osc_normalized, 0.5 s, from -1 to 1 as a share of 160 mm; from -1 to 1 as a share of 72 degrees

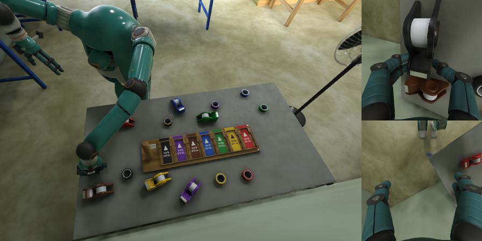R 353 -122 321, 0 0 -100, 0 100 0, 126, tips 0 -75 146, 12 74 147, -12 74 147. L 671 217 55, 19 -25 -95, -56 77 -31, 40, tips 0 29 145, 12 -29 146, -12 -28 146. Base. Camera 716 663 879, -48 -15 -87, -33 94 3

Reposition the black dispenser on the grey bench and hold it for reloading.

[0.000, 0.000, 0.000, 0.000, 0.000, 0.000, -1.00, 0.000, 0.000, 0.000, 0.000, 0.000, 0.000, 0.000, 0.000, 0.000, -0.606, 0.299, 0.415, 0.000, 0.000, 0.000, 0.60, 0.000, 0.000, 0.000, 0.000, 0.000, 0.000, 0.000, 0.000, 0.000, 0.000, 0.000, 0.000]
